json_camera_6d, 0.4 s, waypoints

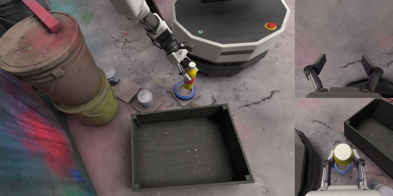R 191 -108 703, 63 69 35, -61 72 -32, 45. L 652 68 618, 11 47 87, -99 4 11, 96. Camera 793, -11 -47 -87
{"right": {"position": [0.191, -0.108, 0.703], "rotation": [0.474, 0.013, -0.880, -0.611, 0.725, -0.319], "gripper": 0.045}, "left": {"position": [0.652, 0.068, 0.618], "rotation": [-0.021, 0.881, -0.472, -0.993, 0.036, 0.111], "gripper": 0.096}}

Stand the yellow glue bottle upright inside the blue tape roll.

{"right": {"position": [0.190, -0.105, 0.752], "rotation": [0.478, 0.017, -0.878, -0.610, 0.726, -0.318], "gripper": 0.040}, "left": {"position": [0.652, 0.068, 0.618], "rotation": [-0.021, 0.881, -0.472, -0.993, 0.035, 0.110], "gripper": 0.096}}
